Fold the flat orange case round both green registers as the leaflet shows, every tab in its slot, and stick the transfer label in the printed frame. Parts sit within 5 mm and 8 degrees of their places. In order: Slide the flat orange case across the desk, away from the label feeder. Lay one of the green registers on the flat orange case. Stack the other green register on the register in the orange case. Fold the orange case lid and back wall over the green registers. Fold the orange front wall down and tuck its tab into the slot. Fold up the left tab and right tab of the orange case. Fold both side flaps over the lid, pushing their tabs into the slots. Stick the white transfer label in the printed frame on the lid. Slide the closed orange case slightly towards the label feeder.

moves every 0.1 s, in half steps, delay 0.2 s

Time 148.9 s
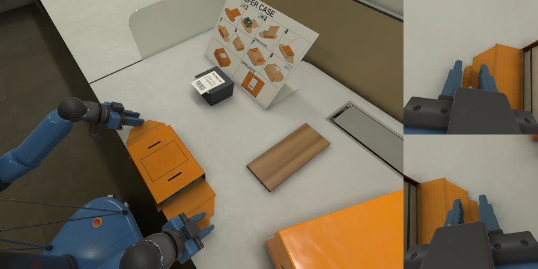C558 R500661279555571544556508417029e399646221 L437660371562571535556491418030e338646309

R500510500512500508500 L500512500488500492500
R500510500506500505500 L501510498494500495500
hold
L498508499
R500508503
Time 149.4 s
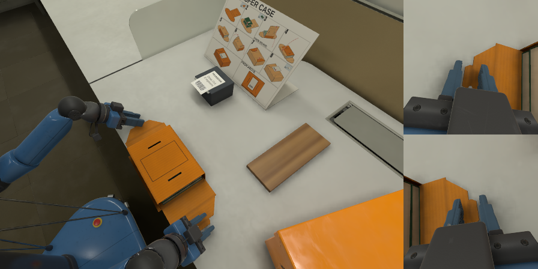C558 R500662279552569551555519419029e399646221 L437662371566569529555481419030e338646307

hold
L501508498
R496506507499498502500 L505506491499500504500
R491504513497498500500 L509504487502500504500
R490504515496500499500 L510504485502500504500
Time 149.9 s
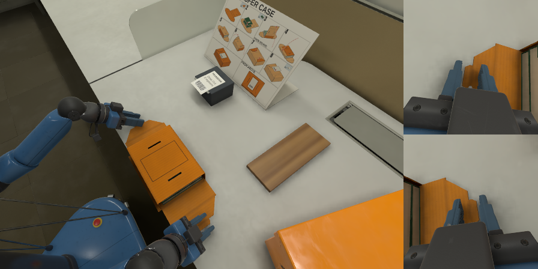C558 R499662279552569550555518419030e399646221 L437662370566569530556482419030e338646308

R492502512494500498500 L508504488503502505500
R494502510488498492500 L508504491511502509500
R494502510479498487500 L508502491519502514500
R494500510478498486500 L508500491521502515500
R494500510481498486500 L508500488519502514500
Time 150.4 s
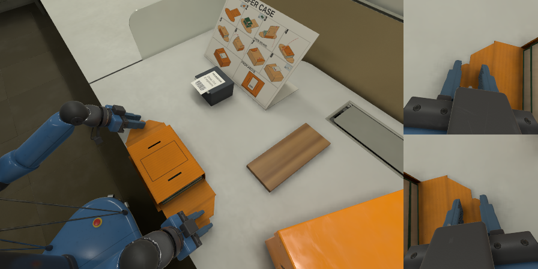C558 R498662281558571541556503417031e398646220 L438662369560571538557497418032e337646309

R492500512482498487500 L508500488518502513500
R492502512481498489500 L509502489518502513500
R498502506479498487500 L505504494519502514500
R500504503482500490500 L503504497515500513500
R504502495502500504500 L498502506496500499500
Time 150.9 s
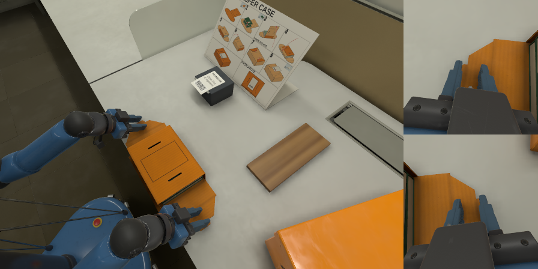C558 R497661282567569528555479419029e399646218 L440661367551569552555521419030e338646311

R510500488524500518500 L493500515473500485500
R514496483536500526500 L487496518463500476500
R512490484539500525500 L488492516464500474500
R506492490524500515500 L492492509477500483500
L497496503
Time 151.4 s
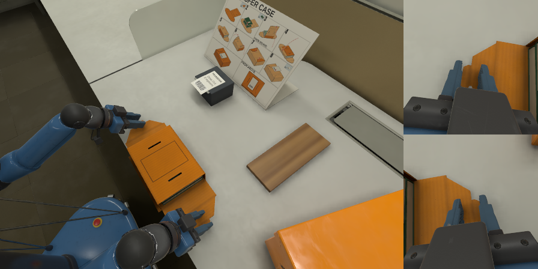C558 R499661279557571543556505417029e399646221 L438661370560571537556495417030e338646309

hold
R500500500500500500500
hold
R500500500502500501500 L500500500498500499500
R500508500510500506500 L501508498490500494500
R500514500516500512500 L502514494484500488500
